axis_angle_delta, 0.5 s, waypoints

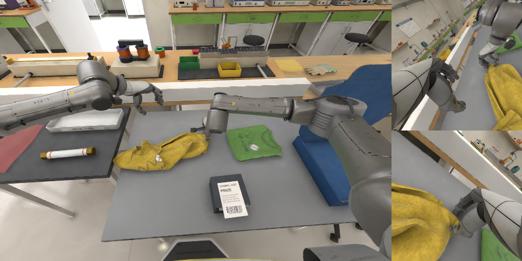R 624 -83 21, 0 0 -100, 100 0 0, 28, tips 15 30 134, 24 73 135, 7 75 135, -11 73 131. L 638 152 203, 11 -13 -99, -64 75 -17, 61, tips 12 -12 134, 25 -90 135, 6 -89 135, -11 -90 131. Base. Head -3 49. Camera 134 -3 624, 66 -3 -75, -5 -100 0

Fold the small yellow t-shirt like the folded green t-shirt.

right position: 0.1 0.0 -0.3; gripper: 2.3; thumb: 0.0 0.2 0.0; index: 0.1 -0.4 0.0; middle: 0.0 -0.4 0.0; ring: 0.0 -0.2 -0.1
left position: 0.0 0.0 0.0; rotation: 0.96 0.28 -0.01 0.1; gripper: 6.1; thumb: 0.0 0.0 0.0; index: 0.0 0.0 0.0; middle: 0.0 0.0 0.0; ring: 0.0 0.0 0.0
base: 0.0 0.0 0.0
